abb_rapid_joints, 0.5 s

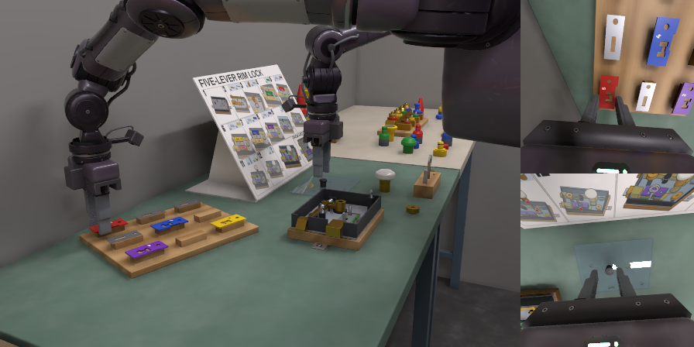R joints 96 20 -112 79 -71 9 -53, 539 -95 897, 0 0 -100, 38 -92 0, 34. L joints 96 37 -127 51 -66 24 19, 602 413 883, 0 0 -100, -100 -3 0, 30. Torso joints 746. Base. Camera -214 708 1208, 74 -61 -28, -64 -77 -2
T_ROB_R: MoveAbsJ [95.8,19.6,-111.7,79.2,-71.5,8.7,-52.5], vmax, fine, tool0;
T_ROB_R: g_MoveTo 33.9;
T_ROB_L: MoveAbsJ [96.0,37.5,-126.7,50.7,-65.8,23.7,18.7], vmax, fine, tool0;
T_ROB_L: g_MoveTo 29.7;
Set_torso [745.6];
Set_base [0.0,0.0,0.0];

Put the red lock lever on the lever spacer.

T_ROB_L: MoveAbsJ [96.1,37.8,-126.6,51.3,-65.8,23.4,18.8], vmax, fine, tool0;
T_ROB_L: g_MoveTo 0.0;
Set_base [-0.1,0.0,0.0];
